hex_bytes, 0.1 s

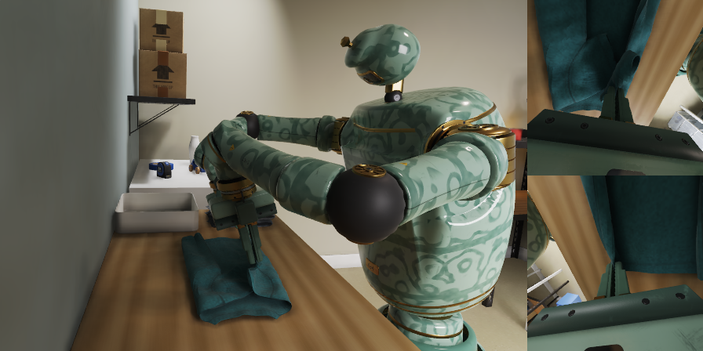R -36 305 967, 39 91 10, -89 40 -22, 3. L -5 264 691, 26 96 6, 94 -27 23, 3. Base. Camera 337, 1 16 99, 100 -5 0

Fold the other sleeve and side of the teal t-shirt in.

7FF8218098517F9806FDD8007A48427AB7F97FEFC3800800800
